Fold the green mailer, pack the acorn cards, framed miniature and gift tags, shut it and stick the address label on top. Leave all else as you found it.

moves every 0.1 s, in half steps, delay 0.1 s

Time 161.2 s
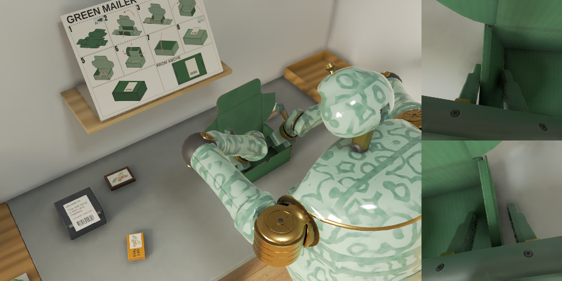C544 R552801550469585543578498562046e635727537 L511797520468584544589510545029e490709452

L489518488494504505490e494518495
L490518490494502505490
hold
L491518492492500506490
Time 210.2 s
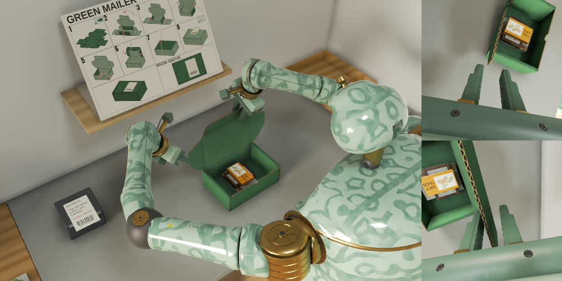C544 R519747529482595525443469577024e597720517 L477758493546580539572492431025e461718400

hold
hold
R502498499
R502494499500500500504
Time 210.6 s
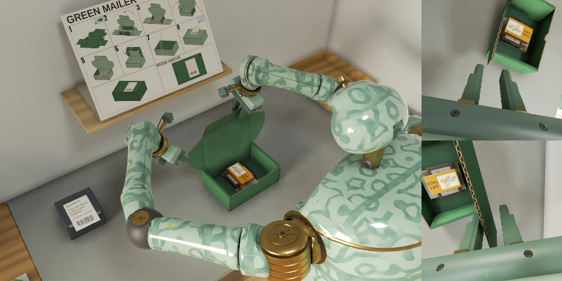C544 R519747529482595525444469577024e597720517 L477758493547580539572492431025e461718400

R504470495501500502500
R512444493
R535436511
R559444536498500497500
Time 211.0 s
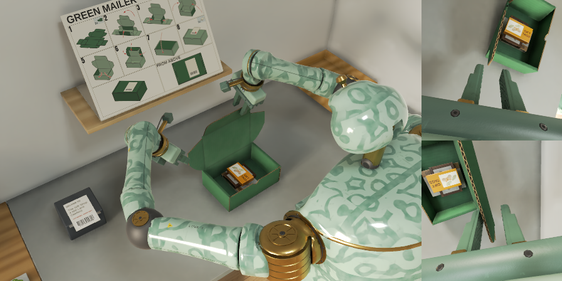C544 R524736531481595525444468576028e599713519 L477758493547579539572492431025e461718400

R574470560485500496500
R578498569472500498500e560508521
R569528564455500503500
R551550549445498506497
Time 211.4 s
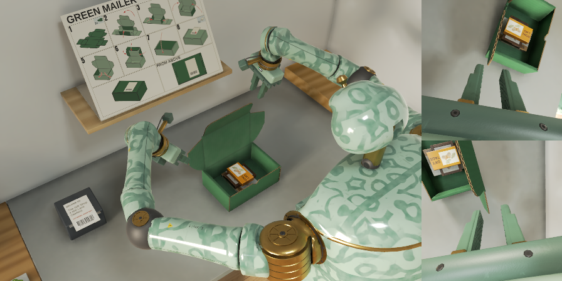C544 R537736543481598506444484581028e611713524 L477758493547580539572492431025e461718400

R536564536446498507500
R525572524453500507500
R509572508472502506500
R495562494
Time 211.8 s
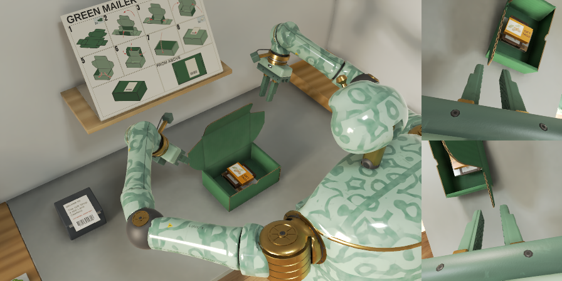C544 R543751548477594474443509582025e612721523 L477758493546580539572492431025e461718400

R493536490500500500500
R496512495
hold
hold
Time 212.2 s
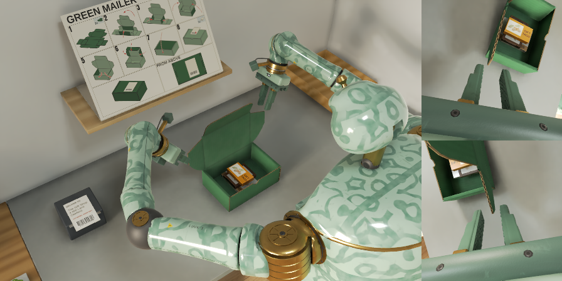C544 R542756547477594473443509582025e612724522 L477758493547580539572492431025e461718400

R495520494 L515518511
R491540487500500500491 L529536523500502500491
R488546487 L533542525
R490538490 L525536521
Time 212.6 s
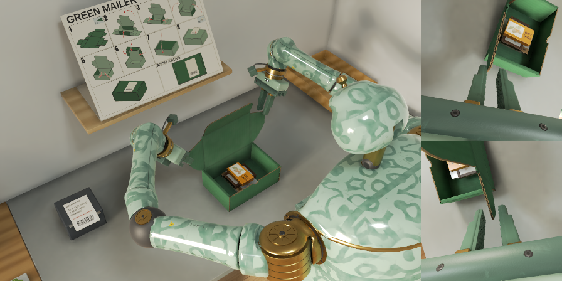C544 R540762545477594473443509582016e611728521 L481764497547580538571491430016e463722404

R496522491 L514520509
L507508502
hold
R500498500502500499484 L502498499500500500484
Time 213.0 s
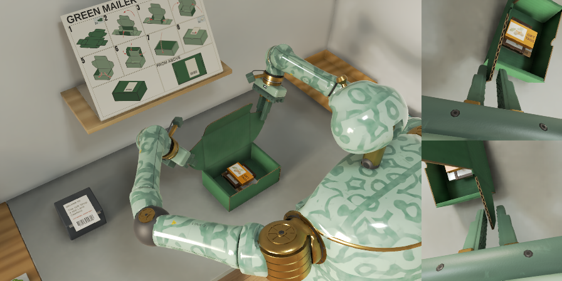C544 R539765544477594473443509582016e611730521 L483767498547580538571491430016e464723405

hold
hold
R502500499
hold
hold
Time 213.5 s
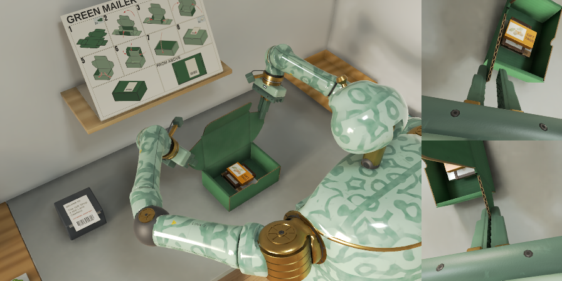C544 R539765544477594474443509582002e611730520 L483767498547580538571491430016e464723405

hold
hold
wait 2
R504500495500514500500 L505498496500488500500
R506500488502530499500 L510498493500476500500
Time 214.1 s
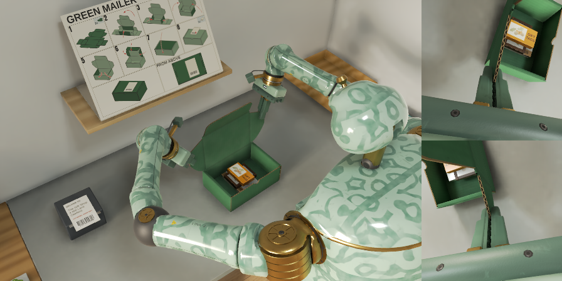C544 R539765544477594474444509582002e612730521 L483767498546580539572491431002e464723404

R510500483502544499500e541522502 L513498491500466503500
R509500481500552497500e540520500 L516498491500460503500
R506500478499558496500 L518498491500456503500
R503500478499560496500 L518498491498454504500
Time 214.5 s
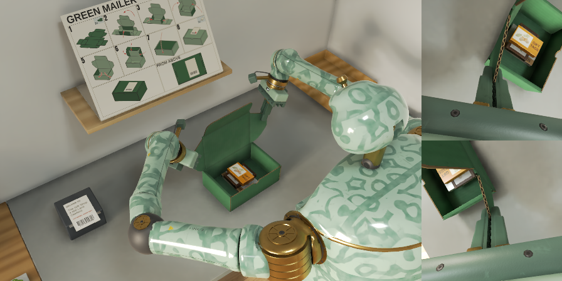C544 R541765541472595485474508596002e621733521 L486766496533581549588492453002e461721397

R502500476501560494500 L521498495498452504500
R499500476501560494500 L522498496498448504500
R497502475501560494500 L524496499498444504500
R495502476501560494500 L526496501496442505500
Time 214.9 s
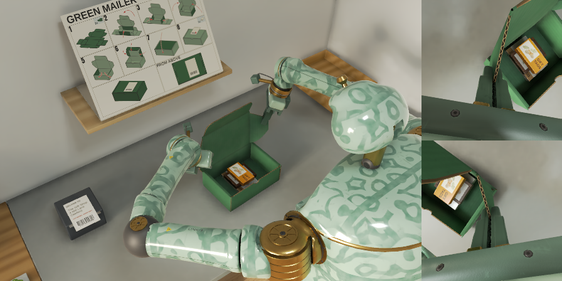C544 R541764535471596502523505597002e625733522 L491766495508582556600494494002e460718397

R493502478501562494500e486492501 L528496504496440505500e513482552
R489502478501562494500 L528498507498440504500
R486502481501562494500 L527498510498442504500
R484504482501560494500 L527498513498442504500
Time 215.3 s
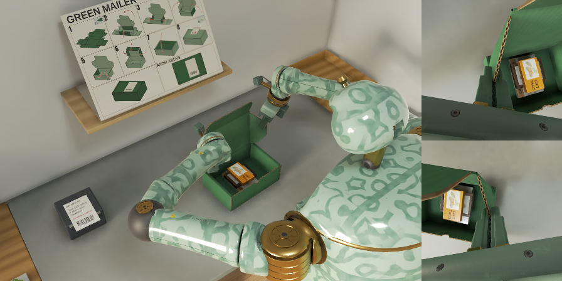C544 R539764531477596514559502581002e620730523 L496766495484584553594497533002e464715409

R484504485499558496500 L523498515498444504500
R486504488500550497500 L519498516498450504500
R495506489503530500500 L513500508504470505500
R502508489506512505500 L509502498508490507500
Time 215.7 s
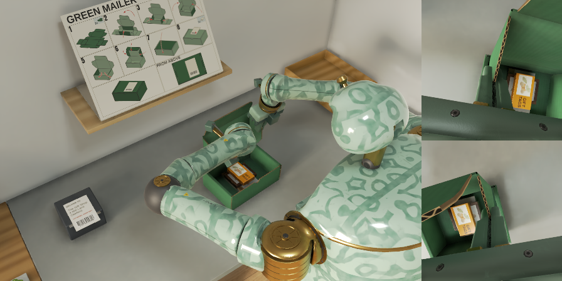C544 R536764529486596523585499553002e614725522 L500766498463584540575501567002e472712423

R508512487513504511500 L510506490515500511500e500504500
R513516483521502515500 L512512486522502516500
R517520480526500518500 L514514482527502520500
R518522477527500520500 L516516481528500522500
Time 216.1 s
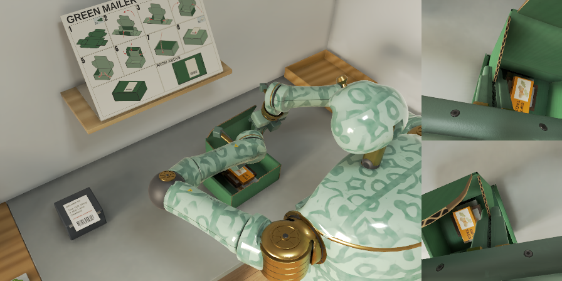C544 R538766526478591536586501550002e620730522 L502768496455574550574499568002e472715423

R516524478527500520500 L515518484528500522500
R516526481530500520500 L515520484531502522500
R514528482530500520500 L514522485531502522500
R513528483528502522500 L512522486531502522500e518578487
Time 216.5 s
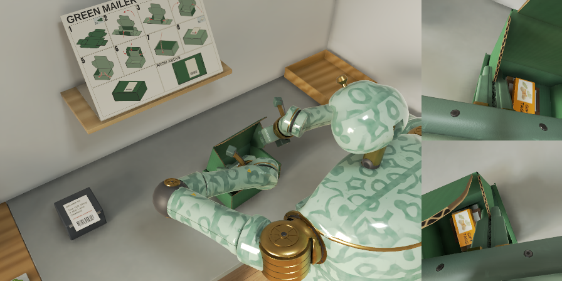C544 R541770522464576554586504551002e627738520 L504773492444553564574497567002e475725423

R511530485528502522500 L512522486531500522500e519586479
R511530485530500520500 L512522486533500521500e522584476
R511532487529500519500 L512522489533502521500e524574475
R508532491527502517500 L510522490529502519500e524562475
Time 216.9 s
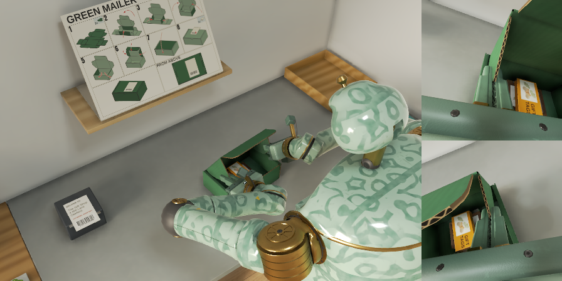C544 R544776518453556568585507552002e632746516 L506778490437529572574495567002e480742419

R505520494517502510500 L508514494521502512500e517536485
R502510499 Le504512495
hold
L503498498503504500500
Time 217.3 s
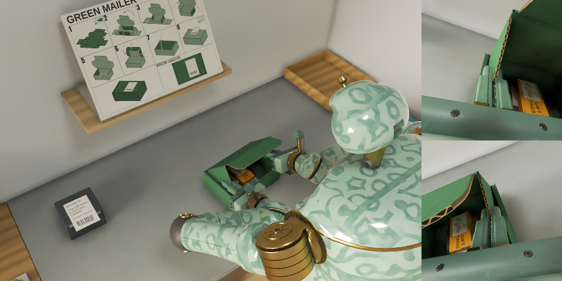C544 R544779517449545573584509553002e633749515 L507781489435517574574494567003e482748417

hold
hold
R498502501500502497524
hold
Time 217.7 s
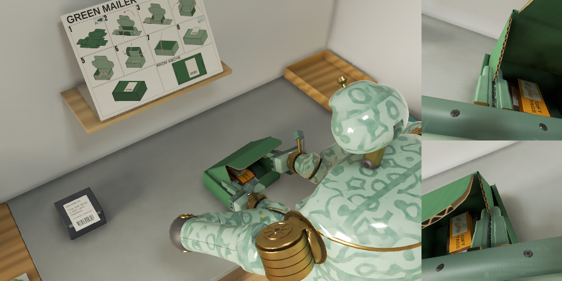C544 R544779517449545573584509553003e633749515 L507781489435516574575494566003e482748417

hold
R500500500500500497500
hold
hold
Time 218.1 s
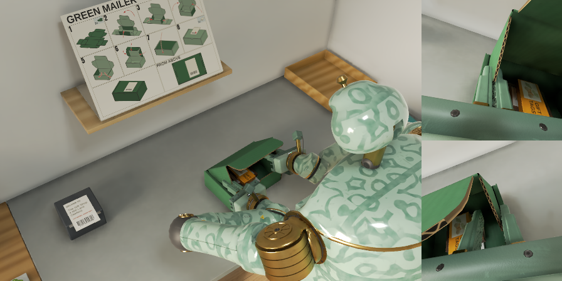C544 R544779517450545574585507553026e633749514 L507781489436516575575493565002e482747417

R503496498499498496500
R514480482496484481500
R528464467488470464500
R537460463483464453500
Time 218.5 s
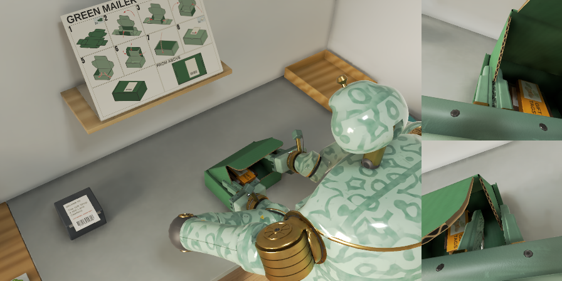C544 R546777515449552569581501559026e635744517 L507781489436516575576493565002e482747417

R542466466478466449503
R544472472471468447500e508424531
R545474474468470446500
R544470475474468447500
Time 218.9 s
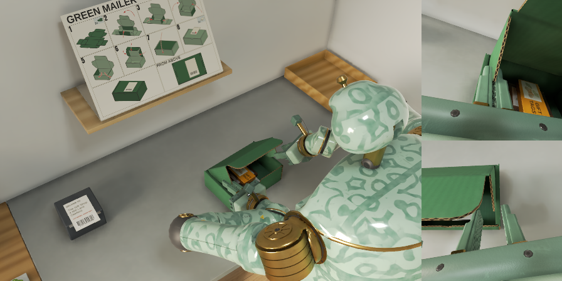C544 R556769508462582542559486580029e638730523 L507781489436516575576494565002e482747417

R537460476482462449505
R517444475495452459500
R497432475508444470506
R479426475513438478500
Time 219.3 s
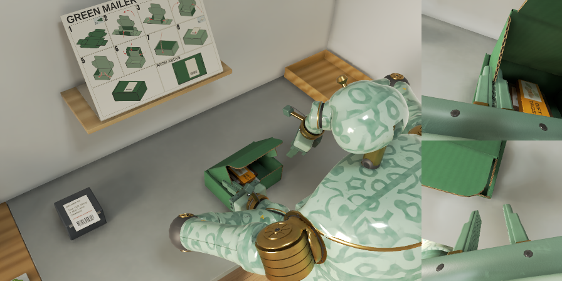C544 R560760503476593528530479593040e632716527 L507781489436516575575494565002e482747417

R469430478515436479507
R461446484516438481500e446470497
R453460490516438481508e444488494
R443470497513440481500e439500491
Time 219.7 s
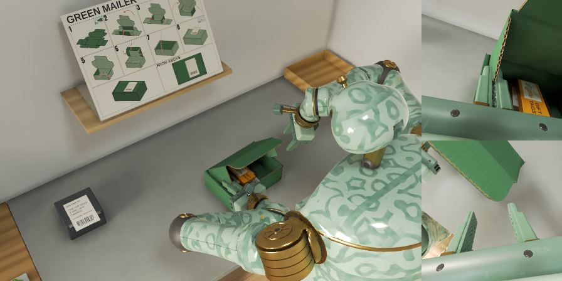C544 R553747500478593528481468593055e621709526 L507781489436516575575494565002e482747417

R432478505510442480510
R418492510505452484500
R415506513498466487505
R428520513492482489500
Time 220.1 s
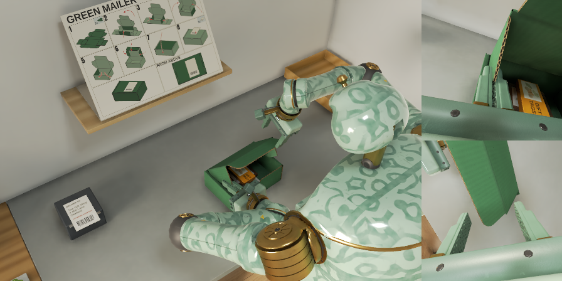C544 R538744501481595524444469577070e606711522 L507781489436516575575494565002e482747417

R447528512491494492500
R470522507
R490508503
hold
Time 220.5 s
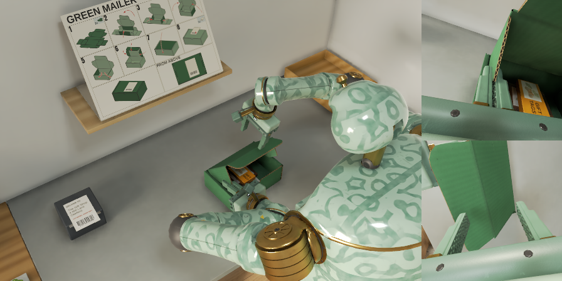C544 R528749503485597518438476575070e600715520 L507781489436516575575494565002e482747417

hold
R507532490488504491512e498522497
R514560482476504481516e494536492
R511560487476504481500
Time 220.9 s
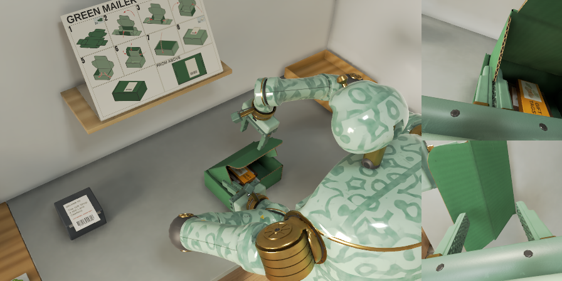C544 R529753501489599513438483577086e600719519 L507781489436516575576494565002e482747417

R504542495481502484504
R499536498483500487500
R498536501483500487500
R496542505478500484500
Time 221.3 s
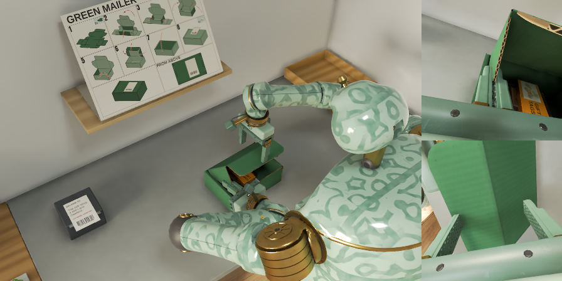C544 R530762501501600498438502579090e597723517 L507781489436516575575493565002e482747417

R495548506477500482493
R493540510492500493500
R491528512512500509486
R492520513524500519500
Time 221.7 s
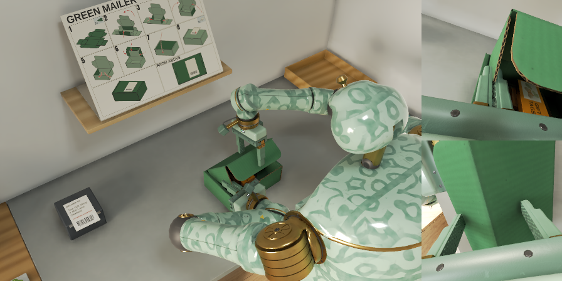C544 R529770502510599488439515578075e595726515 L507781489436516575575494565002e482747417

R494516509525500521514
R496502505509500508500 L503496500
R502490496491500494519 L502496499502502499510
R505484494480500483500e479480495 L502498499502500499506
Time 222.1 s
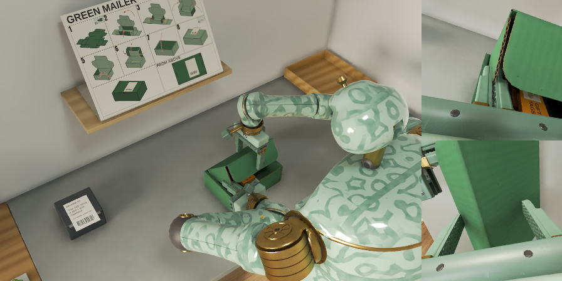C544 R528772503502600498438503578093e597728515 L507781489436516575575493565002e482747417

R507486490476500481500 L502500499502500499508
R505490494483500487500
R502494499
R500498500500500500500
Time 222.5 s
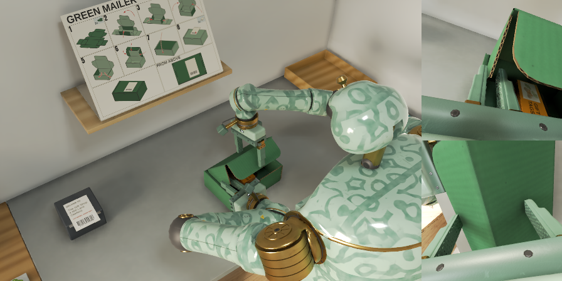C544 R529770502512598484439520577093e593725514 L507781489436516575575492565015e482747417

L504498495
L521494477e509528478
L538492457498502501497e515550459
L534488448494508499500e499536451
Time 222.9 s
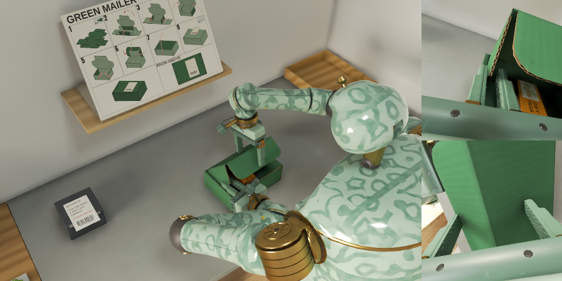C544 R529770502512598484439520577093e593725514 L510780486436517575575493565014e483752413

L518486450488516497497e474504455
L498490464482522496500e454470461
L489496478478526494500e446450470
L485500489474522492500e449438481
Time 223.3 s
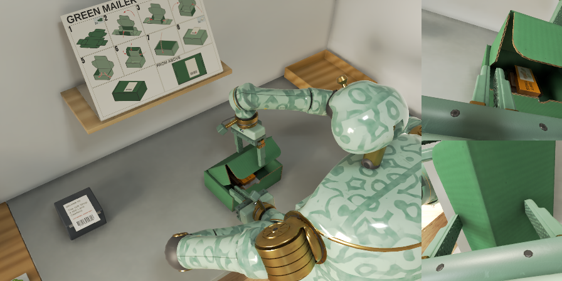C544 R529769502512598484439520577093e593725514 L512778476449528581584497553008e475748404

L479504498470516490492
L475510523472508488500
L472518543476502488500
L478528541487500492500e497472522
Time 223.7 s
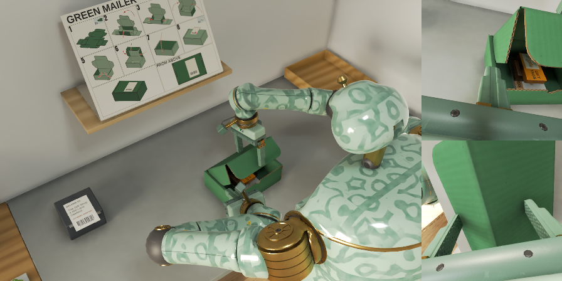C544 R529769502512598484439520577093e593725514 L508780479458546578588500547000e469737405

L486532525495500496500
L495522511
hold
hold
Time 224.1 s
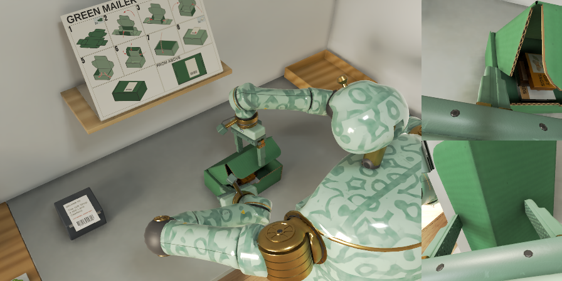C544 R529769502512598484439520577093e593725514 L506784484459549577588500547000e469735407

hold
R500510503510502507491
R498516507521504515480
R496520508525504521500
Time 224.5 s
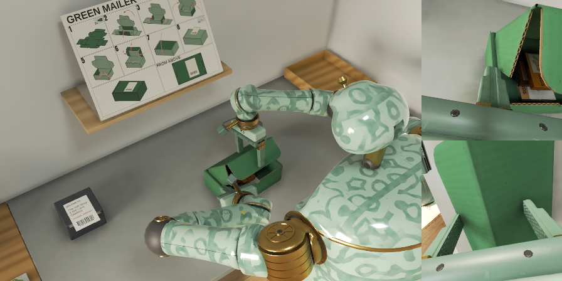C544 R529771502507599492439511579073e595727515 L506784484459549577588500547000e469735406

R496522508529502523490
R496522508529500523488
R496522505529500523495
R500524503528502522500e527544493
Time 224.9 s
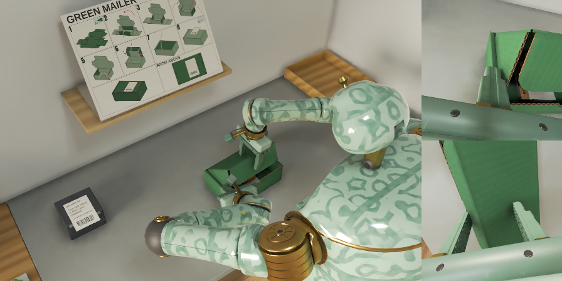C544 R528775503491599512440485579059e601734515 L506784484459549577588499547000e469735407

R502526499526502518500
R505528496523500518500 L500512497
R505530494522500516500
R507530492518500514500
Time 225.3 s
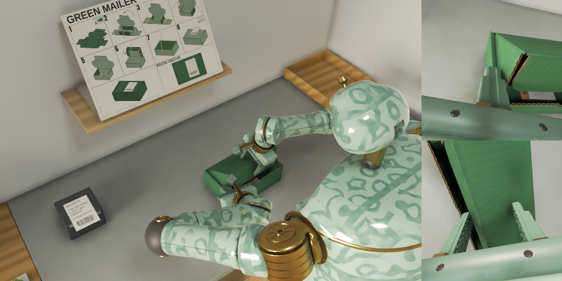C544 R529780502478593529444463574060e606742513 L506784484459549577588499547000e469735406

R508526491510500507506
R508516491495500496500
R507506492481502484504
R507502492472500478500
